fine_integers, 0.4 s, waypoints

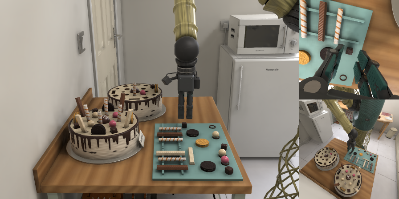R 593 -160 72, 0 0 -100, -40 -92 0, 35. Base. Camera 1002 799 512, -26 -90 -35, -96 28 -2
59284,-15997,7226,-30751,6422,27,3456,0,0,0

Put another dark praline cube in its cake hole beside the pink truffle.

59542,-16006,3736,-30770,6290,41,2556,2,0,0
